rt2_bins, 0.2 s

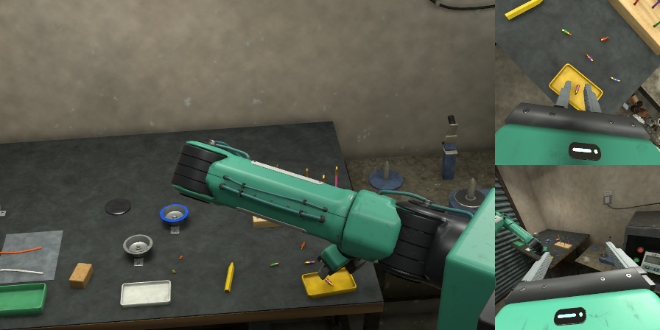R 468 -104 393, 29 96 -7, 96 -28 4, 110. L 281 518 47, 13 47 -87, 96 -28 0, 26. Camera -932 -113 1280, 68 47 -57, 54 -84 -4

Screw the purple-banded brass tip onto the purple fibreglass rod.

0 128 128 128 128 128 128 0 130 135 146 114 134 87 195
